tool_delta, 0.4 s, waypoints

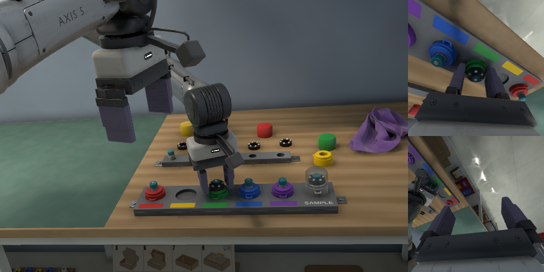R -110 208 553, 0 100 0, -41 0 -91, 94. L -24 453 776, 0 100 0, -97 0 -23, 42. Base. Camera 500, -5 41 91, 99 11 0

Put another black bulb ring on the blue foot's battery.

R500500500 L493495483500500500500
